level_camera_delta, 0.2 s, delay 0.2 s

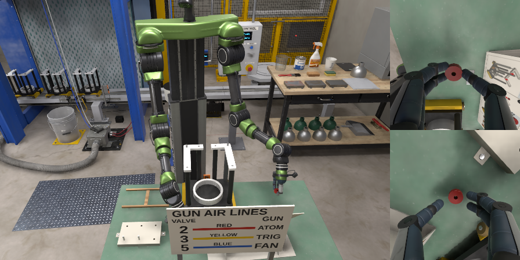R -90 1179 848, -1 100 1, -69 -1 73, 43, tips 0 -30 145, 12 29 147, -12 30 146. L 432 1094 1013, 0 100 0, -8 0 -100, 23, tips 0 20 145, 12 -20 146, -12 -21 146. Base. Camera 1221, -1 56 83, 100 2 0

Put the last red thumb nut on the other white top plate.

R499523500500500500501t500500500i500500500m500500500 L500500500500500500485t500487496i500512496m500512496 B500500500
